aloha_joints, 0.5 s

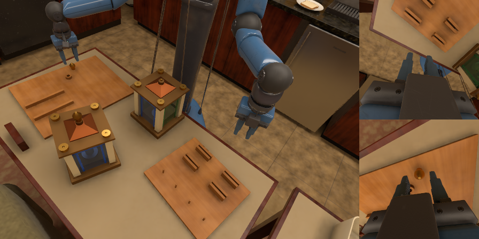R joints 42 0 81 0 -81 80, 338 -446 67, 0 0 -100, -85 53 0, 45. L joints 21 16 88 0 -104 -21, 502 379 220, 0 0 -100, 1 -100 0, 28. Torso joints 836. Base. Camera 992 280 765, -62 -14 -77, -37 92 13
[0.370, 0.278, 1.540, 0.002, -1.816, -0.361, 0.30, 0.730, 0.002, 1.411, 0.000, -1.413, 1.403, 0.48, 0.836, 0.000, 0.000, 0.000]

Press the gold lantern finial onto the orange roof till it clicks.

[0.370, 0.278, 1.541, 0.002, -1.816, -0.361, 0.30, 0.721, 0.031, 1.269, -0.003, -1.299, 1.413, 0.48, 0.836, 0.000, 0.000, 0.000]
